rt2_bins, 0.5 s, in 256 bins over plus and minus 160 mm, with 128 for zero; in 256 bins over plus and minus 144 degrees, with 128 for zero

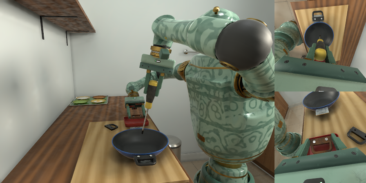R 415 -222 67, 5 82 -57, 100 -6 0, 71. L 436 109 264, 20 -7 -98, 89 -41 21, 29. Base. Camera 621 698 384, -22 -96 -19, -97 22 -1

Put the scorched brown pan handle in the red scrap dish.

0 127 122 128 128 128 129 113 128 151 128 127 126 128 210 128 128 128
